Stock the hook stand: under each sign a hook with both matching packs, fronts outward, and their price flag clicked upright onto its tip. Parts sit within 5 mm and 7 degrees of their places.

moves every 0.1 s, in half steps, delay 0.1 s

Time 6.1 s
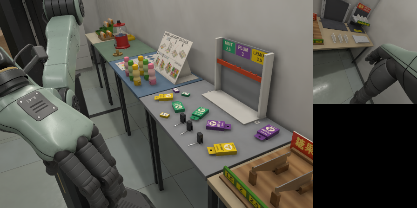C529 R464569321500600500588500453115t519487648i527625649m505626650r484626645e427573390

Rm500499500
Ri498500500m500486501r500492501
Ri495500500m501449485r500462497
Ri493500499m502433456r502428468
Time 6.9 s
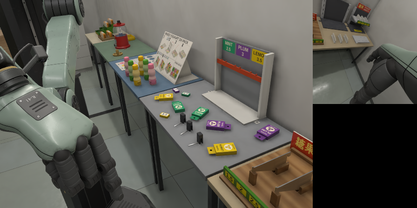C529 R464569321500600500588500453083t520487647i520625648m508553595r486549584e427573390

Rm500500495r500499496
hold
hold
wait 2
R500500500
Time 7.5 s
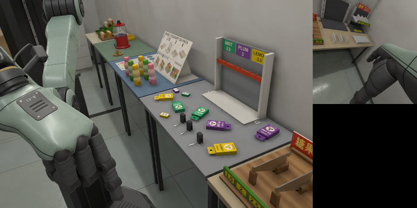C529 R464569321500600500588500453083t520487647i520625648m508553590r486548580e427573390

hold
R501502502499498498500t500502501i500492502
R509516516495492493500t500505501i500488502
R518532531490486487500t500508501i500487501
R527544556486478484500t500510501i500489500
R534552577484470483500t500510501i500490500
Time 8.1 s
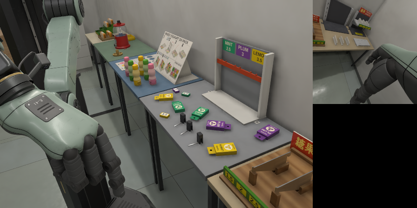C529 R467574326507600495591491460071t520492648i520611650m508553590r486548580e426584397

R535558594484462483500i500490500
R535558605485458485500t500504499i500489500
R534556612487458486500t500503498i500489500
R532554613488458488500t500506499i500490500
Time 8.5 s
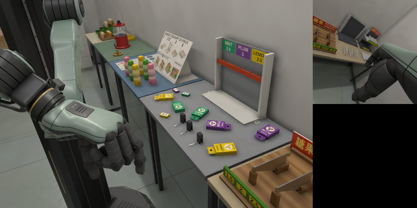C529 R475586347521597485597477490054t520502649i520598650m508553590r486548580e425602414

R530552613489458490500t500509499i500495500
R529550616489456490500t500510500i500497500
R529550614489456490500t499511500i499498500
R529550614490458491500t500511500
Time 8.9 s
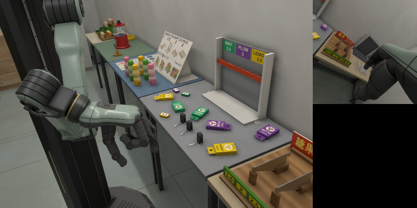C529 R483597372534593484593470523040t520513649i520591650m508553590r486548580e425613432

R529550616491458491500t500502500i500497500
R529550614491458489500t501506500i501491499m500500497r500501498
R529550614488460488500t500501500i500500499m500500499r500501500
R529550614488460488500i500501500m500500501
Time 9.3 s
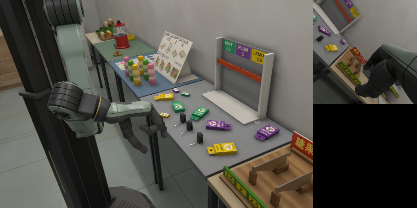C529 R490608397545588488578467553029t520520649i520585650m508553588r486549579e425621450

R527550615491458489500t500501500i499505501m500500502r500500501
R527548615491456489500
R526548613491456489500
R524548614489456490500t500501500
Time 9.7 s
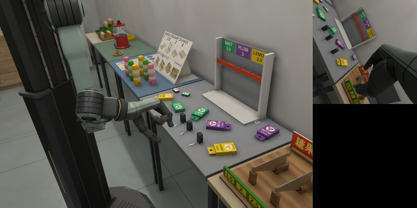C529 R496618423556583495555467577030t520522649i520590650m508552590r486549580e422625467

R522548615488456488500
R522546615490456487500
R522546615490456487500
R522548615490456487500
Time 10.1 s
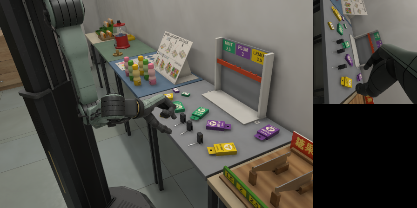C529 R501627446562578506528471592030t520522649i519590650m508552590r486549580e419625477

R521548616490456487500
R520548614490456487500
R520546614490456487500
R519544612490456487500
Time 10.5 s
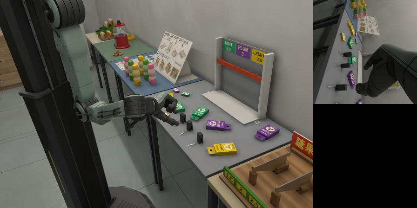C529 R507639475565573522490480598030t520522649i519590650m508552590r486549580e412625483

R517544608490458487500
R517544604490460487500
R516542600490462487500
R514538596490464487500
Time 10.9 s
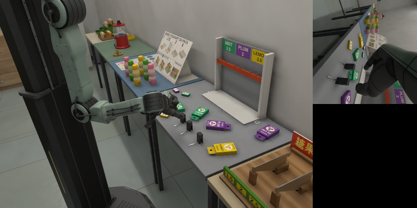C529 R511648499563569535459491591030t520522649i519590650m508552590r486549580e412625480

R513532579493470490500
R510524557495476493500
R506514533498486495500
R503504512499494498500
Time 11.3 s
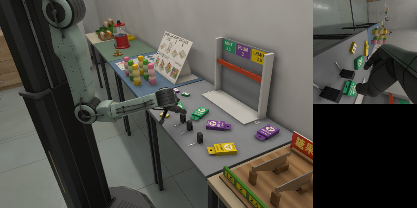C529 R513654514560567543442499582030t520522649i519590650m508552590r486549580e416625479

R499500503
hold
hold
R504512500
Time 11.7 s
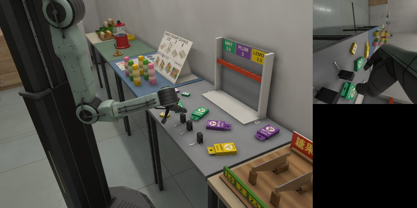C529 R513654516559567544440500580030t520522649i519590650m508552590r486549580e417625479

R508526503t500501500i500498500
R509534505500502500500t500504500i500494500
R509538505t500505500i500494500
R506532504t500505500i501493500
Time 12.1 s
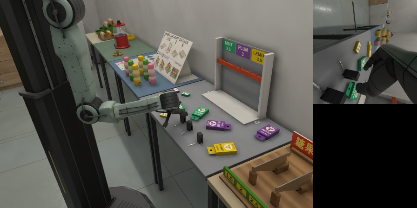C529 R515662517560567544441500581024t520526649i520586650m508552590r486549580e417625479

R503520503t500504500i501493500
R503510501t500504500i501493500
R501504502t499504500i500493500
Rt499504500i500494500
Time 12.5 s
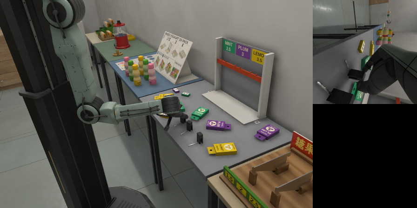C529 R516665517560567544441500581017t520530649i521579651m508552590r486549580e418625479

Rt500505500i501493500
Rt500505500i501493500
Rt500501499i500497499
Rt501508498i501492497m500500498r500500499
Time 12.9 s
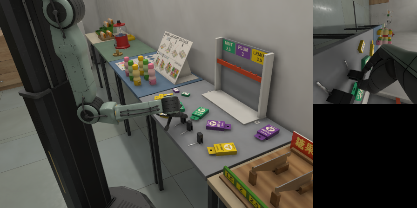C529 R516665517560567544441500581011t519533649i521573651m508552590r486549580e418625479

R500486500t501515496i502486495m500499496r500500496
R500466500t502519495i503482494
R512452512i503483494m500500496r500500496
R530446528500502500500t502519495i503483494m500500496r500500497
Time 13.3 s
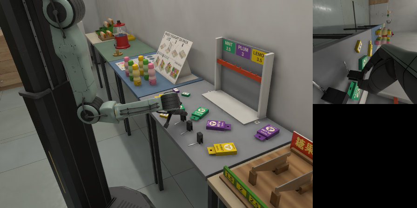C529 R516660517560567544441500581008t519534648i521571650m508552586r486549576e418625479

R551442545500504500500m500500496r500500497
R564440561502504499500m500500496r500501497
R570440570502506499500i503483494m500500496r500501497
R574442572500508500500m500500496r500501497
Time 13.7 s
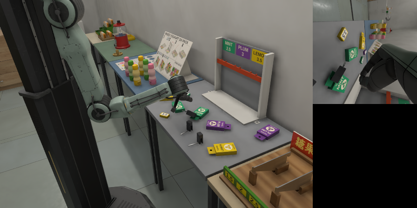C529 R530645531561567541444500583000t520546646i523560647m508552580r486550572e432624480

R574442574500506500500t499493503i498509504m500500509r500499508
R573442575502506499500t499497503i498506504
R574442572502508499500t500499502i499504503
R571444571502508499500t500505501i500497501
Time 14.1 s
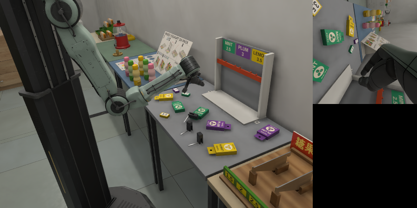C529 R547632547563567538449500586000t519542649i522566651m508552589r487549579e450620485

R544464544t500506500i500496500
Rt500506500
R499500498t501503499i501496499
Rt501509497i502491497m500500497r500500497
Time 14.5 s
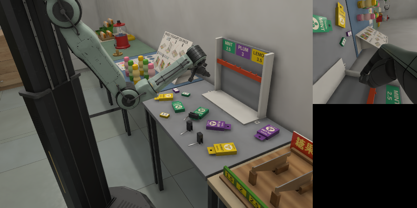C529 R553628552564567537450500587000t519547649i522563651m508552589r486549580e456617488

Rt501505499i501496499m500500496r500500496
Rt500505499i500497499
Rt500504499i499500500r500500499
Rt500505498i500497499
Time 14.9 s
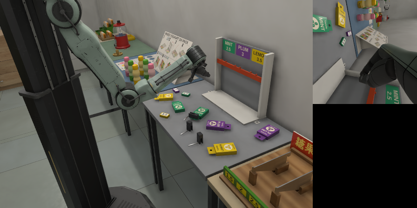C529 R553628553564567537450500587000t519548649i522563651m508552585r486549576e456617488

hold
R499504494500504509500t500500499i500501500
R499510487500510520500t500488500i498513501m500500502r500500502
R497518477501516532500t500480501i498516500m500500504r500500504
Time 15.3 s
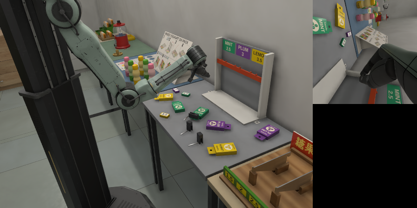C529 R552629551561571535454496588000t519546648i522566651m508552586r486549576e457617488

R495524469502520545500t500479500i497522499
R495528463503524551500t500487500i498515499
R494532461503528556500
R495536459502528558500
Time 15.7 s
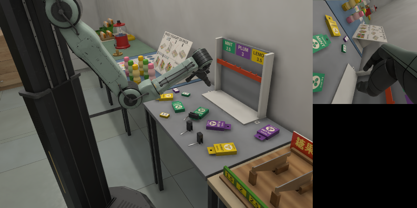C529 R550636543535589528475480595025t519526649i519587650m508552589r486549580e461615486

R495536459500528559500
R495536459500528559500
R492536458502530558500
R492536458502530558500
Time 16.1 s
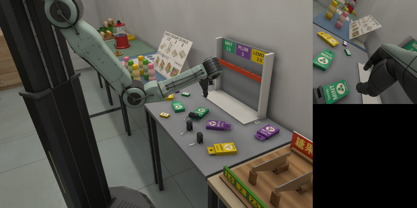C529 R547644535502597526503474597026t519525649i519588650m508552589r486549580e465613484

R491538456500530559500
R493536455499528557500
R491538456499528557500
R490536458499528553500
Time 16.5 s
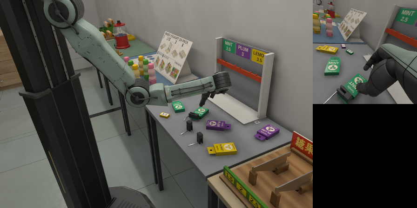C529 R543652525466589530535482592026t519525649i519588650m508552589r486549580e470610479

R489532461500526548500
R491526469499520538500
R495518478499514527500
R497510488499508513500
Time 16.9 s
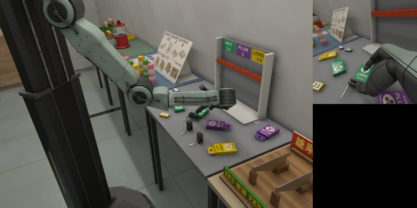C529 R540658517443572540556499583026t519525649i519588650m508552589r486549580e475608474

R498504496500502504500
hold
hold
R493514505498502496500t500501500
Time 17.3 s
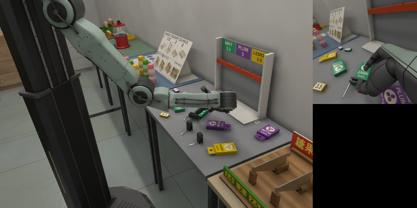C529 R540659517441570540556500583026t519525649i519588650m508552589r486549580e475607474

R486528508497506497500t500503500i500498500
R481534511t501506500i501495500
R483534512499502498500i501495500
R487530510t500505500i500495500
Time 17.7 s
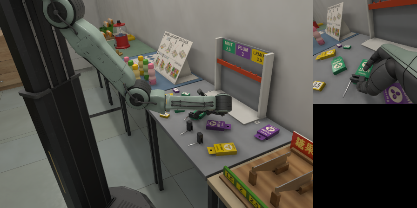C529 R537666519444572541559500581019t520530649i520584650m508552589r486549580e470610475

R492518506t500504500i500495500
R496508502t499504500i500495500
Rt500504500i501495500
Rt500504500i501494500
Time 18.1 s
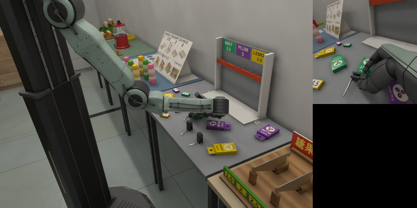C529 R536668520444572541559500581012t519535649i520579650m508552589r486549580e469611475

Rt500504500i500494500
Rt500504500i500495500
Rt500504500i501494500
R500498500t500502500i501496500
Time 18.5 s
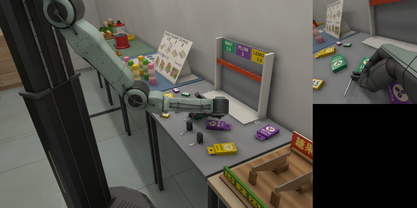C529 R536668520444572541559500581005t520538649i521574651m508552589r486549580e469611475

R498482501t500506498i501492497m500500499r500500499
R500464504499500498500t501512496i502488495m500500496r500500496
R503460521492498486500t501511496i501489496
R503466542482498473500t502513496i502488496m500500496r500500496
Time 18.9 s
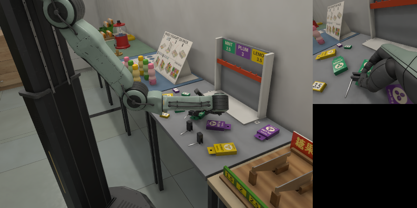C529 R536662522447576538559500581004t519539648i522572650m508552586r486549577e466613477

R504476564473498464500t502514496i502487496m500500496r500500497
R505484575470496456500t502512497i502488497m500500496r500500497
R505490576468496453500t502514496i502487496m500500496r500501497
R503494575468498453500t502512497i502488496m500500496r500501497
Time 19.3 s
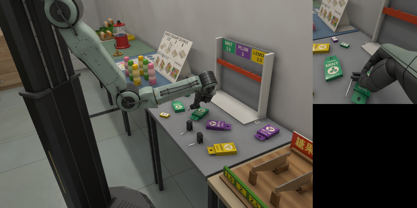C529 R538659536474595517557501582004t519539648i521572650m508553581r486549573e456617485

R503496575469498450500t501510498i501490497r500501497
R502498574469498450500t502512496i502488496m500500497r500501497
R499502572469496450500t502514496i502487496m500501497r500501497
R498504571469496450500t502516495i502485495r500501498
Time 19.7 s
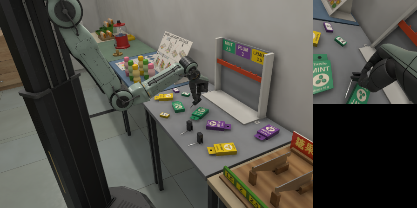C529 R541659551510599492555501583004t519539648i522571650m508553577r486551569e446620492

R499504568471496449500t502517495i502483494
R498502564472496451500r500501499
R497504558473496455500
R498506551478494460500
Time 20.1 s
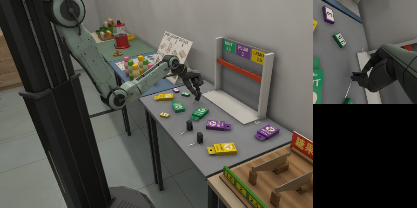C529 R542658565545585472553500585004t519540648i521571650m508554576r486552567e439621498

R498506540482494469500
R500504529488496477500
R500502515494498487500t502512496i502488496
Rt502507498i501493498
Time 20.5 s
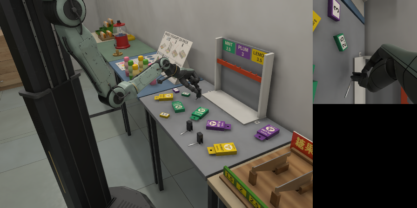C529 R543659571560572466550499586004t519539648i521571650m508554576r486552567e437621501

hold
hold
hold
hold
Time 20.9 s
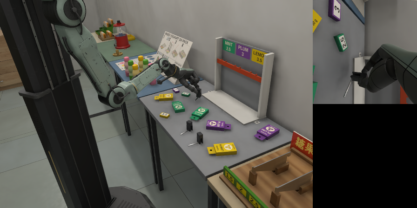C529 R543659571560572466550499587005t520539648i521572650m508554576r486552567e437621500

R501500497
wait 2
R500500500
hold
R500502500
R500508500501500497500
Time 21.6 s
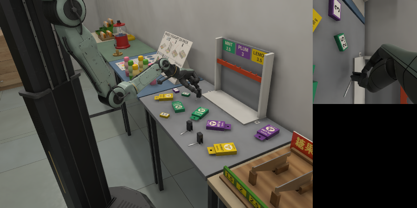C529 R543659571560572466550499587005t520539648i521572650m508554576r486552567e437621500

R497518499502500495500
R497524499502500495500
R498524501
R498520501
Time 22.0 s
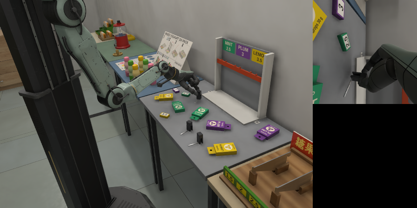C529 R543663571562571466550497586005t520539648i521572650m508554576r486552567e436622499

R500516500
R500510500
R500506500
hold
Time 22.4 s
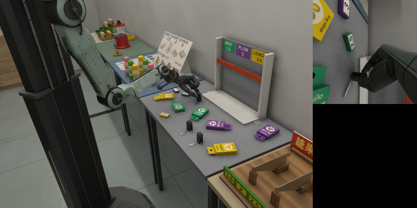C529 R543666571562571466550497586005t520539648i521572650m508554576r486552567e436622499

hold
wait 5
Rt500504499i501496499
Rt500501500i500499500
R500502500t500499500i500501500
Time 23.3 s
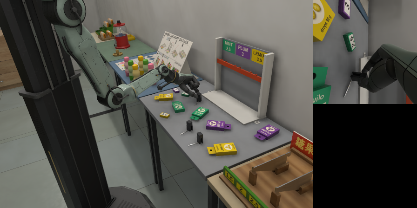C529 R543666571562571467550497586005t520538648i521572650m508554576r486552567e436622499

hold
Rt500499500i500501500
Rt500499500
Rt500495500i499505500
Ri499506500m500499506r500498505
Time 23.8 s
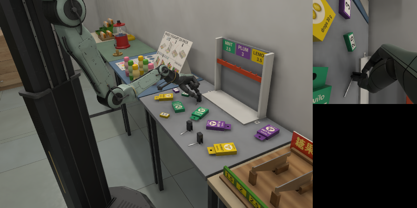C529 R543666571562571467550497586009t520536649i521575651m508554576r486552567e436622499

Rt500497500m500499505r500497508
R498496501t500501500i500501500m500499509r500498509
R489482505t500498500i500502499r500499507
R482466508t500494500i499505499m500500506
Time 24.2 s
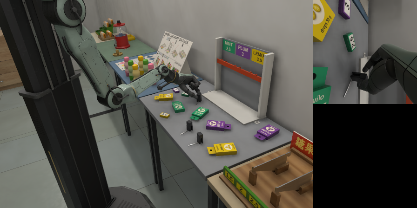C529 R542665572562571467550497587013t520533649i521579650m508552585r486549577e436622499

R480460509498494501500t500490500i499509500r500499503
R484462507496488502500t500492500i499509500m499500503
R492474501497476503500r500500501
R500484496496464506500t500498500
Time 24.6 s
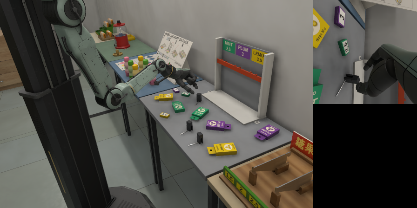C529 R538657574565571472541499591028t520524649i520589650m508552589r487548580e434622497

R505490491495460504500
R505492491497458503500
R505494491499458503500
R507496490498458501500
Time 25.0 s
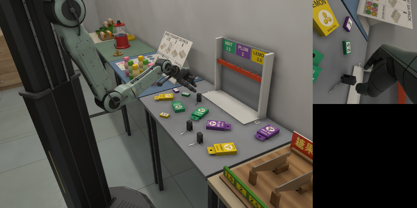C529 R539655573569572492510502600029t520523649i520590650m508552589r486548580e435623493

R508498488498456501500
R508498488500454500500
R508498488500454500500
R510500487500452500500
